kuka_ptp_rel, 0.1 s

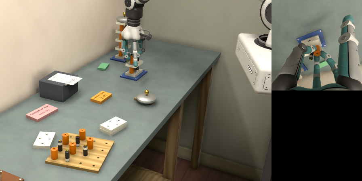R joints 43 61 69 0 50 -37, 544 -452 98, -1 0 -100, 100 -10 -1, 15, tips 0 -15 146, 100 -32 140, 9 13 146, -9 12 146, -89 -29 145. Torso joints 778. Camera 437 1116 673, 5 -90 -43, -100 -8 5

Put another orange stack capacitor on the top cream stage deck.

PTP_REL {A1 -0.01, A2 0.15, A3 -0.01, A4 -0.01, A5 -0.13, A6 0.02}
GRIP(0.0)
SET_thumb({thumb_x 0.0, thumb_y 1.6, thumb_z -1.6})
SET_middle({middle_x 0.3, middle_y -1.9, middle_z -1.0})
SET_ring({ring_x 0.4, ring_y -1.0, ring_z -1.0})
